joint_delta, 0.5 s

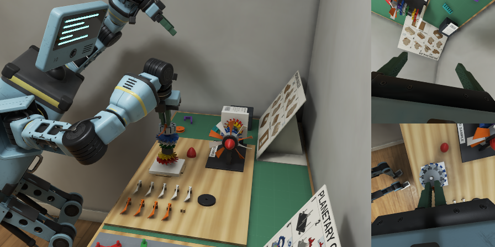R joints 135 48 -67 90 -75 100 -24, 562 -248 1005, 12 33 -94, 95 -31 2, 8. L joints 166 6 -72 57 -104 102 -131, 603 48 1267, 71 0 -71, 0 100 0, 110. Torso joints 261. Base. Camera 493 -1432 1503, 11 91 -39, 99 -11 2

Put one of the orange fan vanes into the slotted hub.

R506522488576454467722492 B500500500
